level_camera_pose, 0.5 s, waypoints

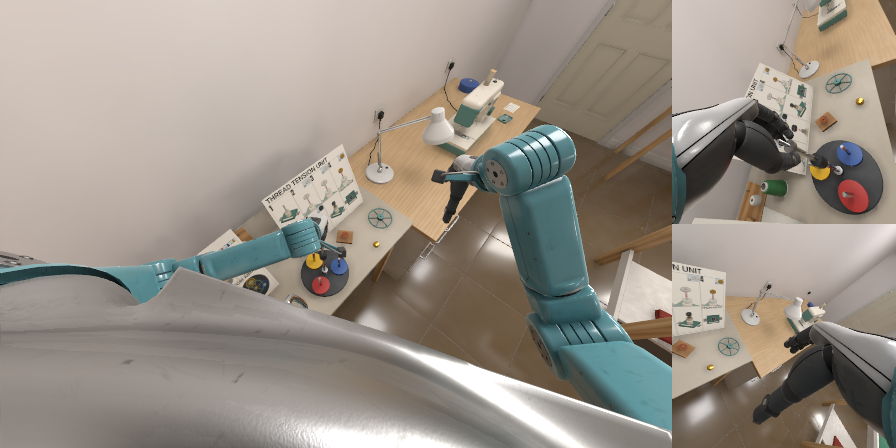R 251 389 319, 0 100 0, 30 0 95, 96, tips 15 -12 123, 21 106 124, 4 106 125. L -46 596 324, 1 100 0, -8 0 -100, 22, tips 16 -28 125, 24 -65 125, 6 -66 126. Base. Head 17 58. Camera 1732, 0 84 54, 100 0 0
R563597330500600500530500595096t500500500i500500500m500500500 L489649331501600500492500400022t500500500i500500500m500500500 B500500500 E500500

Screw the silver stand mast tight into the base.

L489649331500600500566500425022
